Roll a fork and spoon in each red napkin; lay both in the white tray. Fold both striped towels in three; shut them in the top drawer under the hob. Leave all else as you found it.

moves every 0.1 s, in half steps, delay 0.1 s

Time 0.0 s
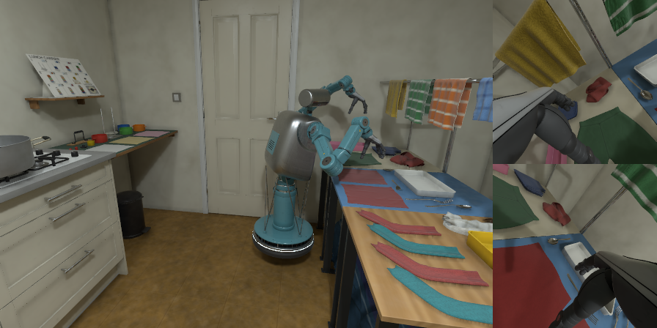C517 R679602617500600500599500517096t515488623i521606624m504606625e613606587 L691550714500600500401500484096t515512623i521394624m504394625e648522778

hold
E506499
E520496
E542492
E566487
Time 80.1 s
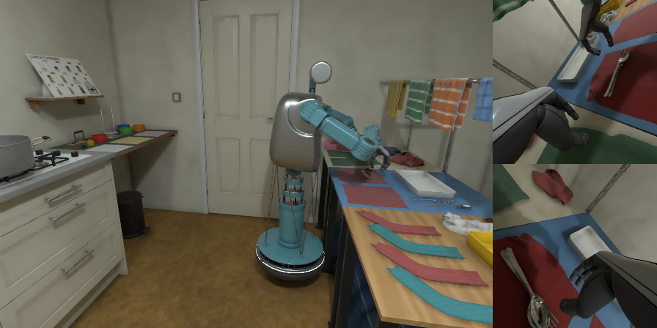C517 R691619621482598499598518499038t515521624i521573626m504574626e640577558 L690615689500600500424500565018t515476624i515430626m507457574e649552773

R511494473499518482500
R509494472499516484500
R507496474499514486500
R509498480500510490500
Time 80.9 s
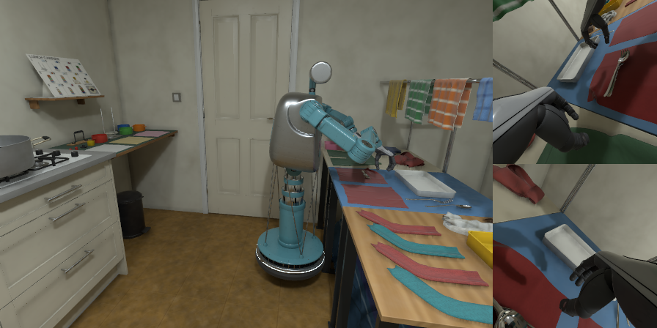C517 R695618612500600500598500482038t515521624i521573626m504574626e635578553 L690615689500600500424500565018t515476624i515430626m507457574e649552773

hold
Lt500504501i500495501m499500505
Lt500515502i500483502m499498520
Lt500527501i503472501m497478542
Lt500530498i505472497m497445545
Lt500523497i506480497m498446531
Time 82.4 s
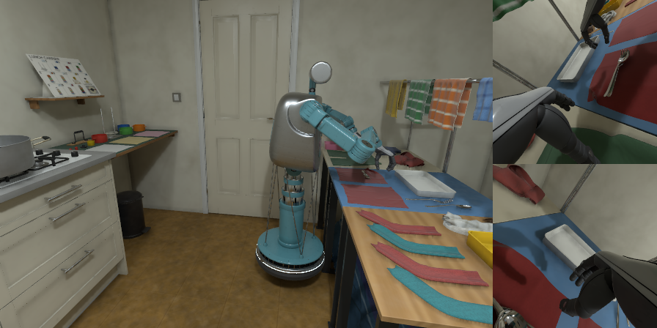C517 R695618613500600500599500483037t515521624i521573626m504573626e635578553 L690615688500600500424500565096t515512623i521396624m504394625e650552773

R502500500500476500500t500503500i500497500m500496500 L511500473500514500500t500488500i500513500m500513500
R502500500500470498500t500502500i500497500m500498500 L515500469500516500500t500489500i500513500m500512500
R502500502500468500500t500499500i500499500 L514502467500516500500t500488500i500512500m500512500
R504502501500466500500t500501500i500498500m500499500e494482479 L514504465500516500500t500486500i500512500m500512500
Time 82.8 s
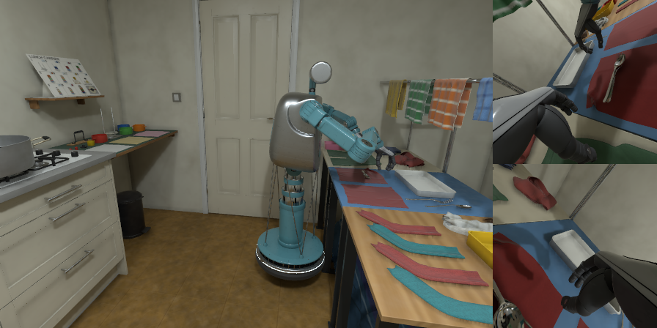C517 R696618613500600499600500500028t515526624i521568626m504569625e633577550 L693615683500600500430500572071t515498624i521414625m504409625e654553769

R504502499500466500500t500505499i500496499m500498499 L514504467500518500500t500488500i500512500m500512500
R504502499500468500500t500499500i500499500m500499500 L514504467498518500500t500489500i500511500m500512500
R504502499502468500500t500499501i500502500 L515504469498518500500t500490500i500505500m500512500
R504504501502466500500 L515504471500518500500t500491500i500504500m500505500
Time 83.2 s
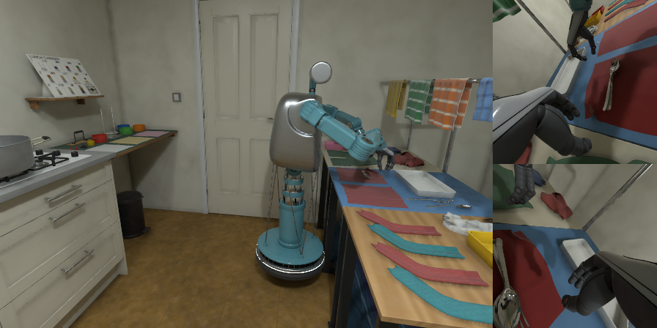C517 R697618613500600499597500525024t515528624i521565625m504568625e632573546 L696616676500600500440500580042t515483624i521428625m504424625e660554764

R504504501500466500500 L513504471500518500500t500497500m500504500
R504504499500466500500 L513506473500516500500t500497500m500502500
R502504502500468500500 L513506473500516500500t500497499i500503499
R502504502500468500500 L512506475500518500500t500498500i499500500
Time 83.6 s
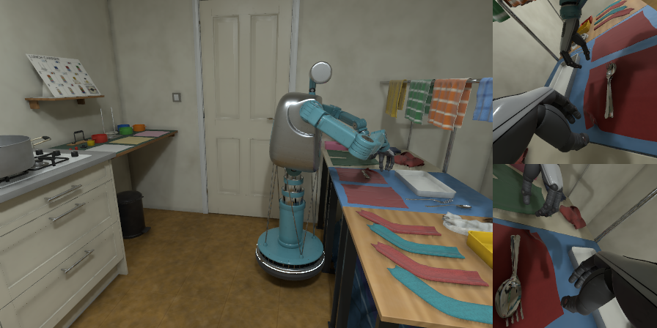C517 R697619613500600500588500548028t515525625i521568625m504568625e631571543 L699617670500600500451500587029t515476624i521432625m504431625e664554758

R504504499500466500500 L512508475500518500500t500496499i500503499m500501499
R504504499500466500500 L512508477500518500500t501492498i500505499m500503499e518496476
R504506501500466500500 L512510477500518500500t500501500i500499500m500500501e518496474
R504508501500466500500 L510514480500516500500t500503501i500497501m500499501e516502475
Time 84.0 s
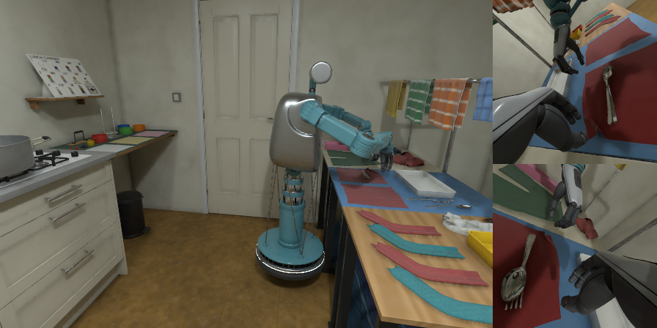C517 R698620613501600500574500568028t515525625i521568625m504568625e632569543 L701619664500600500463500593022t515472624i521435624m504433624e668554753

R504510501500466500500 L510516480500516500500
R504516501500466500500 L511518482500518500500
R504516501500466500500 L511518482500518500500
R504520501500468500500 L509520482500518500500
